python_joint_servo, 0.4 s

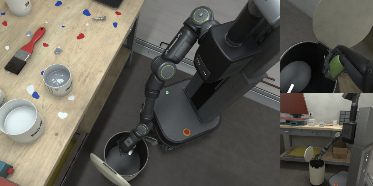R joints 60 -17 33 38 44 27 -77, 483 136 398, 0 0 -100, 96 27 0, 2, tips 18 36 97, 22 57 96, 7 50 65, -12 47 58, -26 45 54. Torso joints 576. Camera 674 350 1736, -26 -34 -90, -91 39 12
arm.servo_j([1.055, -0.300, 0.571, 0.659, 0.769, 0.474, -1.351])
arm.gripper.move(0.002)
arm.move_thumb(0.018, 0.036, 0.097)
arm.move_index(0.022, 0.057, 0.096)
arm.move_middle(0.007, 0.050, 0.065)
arm.move_ring(-0.012, 0.047, 0.058)
arm.move_little(-0.026, 0.045, 0.054)
torso.move(0.576)

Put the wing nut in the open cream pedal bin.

arm.servo_j([1.088, -0.290, 0.572, 0.710, 0.758, 0.489, -1.325])
arm.gripper.move(0.000)
arm.move_thumb(0.018, 0.040, 0.095)
arm.move_index(0.023, 0.055, 0.095)
torso.move(0.532)
